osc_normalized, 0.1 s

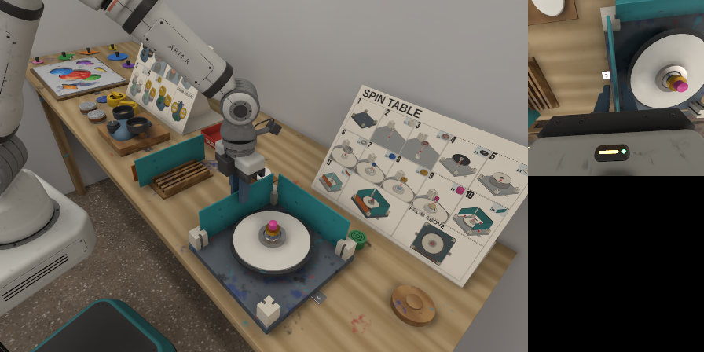R 383 -362 950, -1 0 -100, -22 -97 0, 20. Base. Camera -61 -725 1443, 66 44 -61, 58 -81 4

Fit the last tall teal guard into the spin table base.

[0.002, 0.020, 0.080, 0.000, 0.000, 0.000, 0.20, 0.000, 0.000, 0.000]
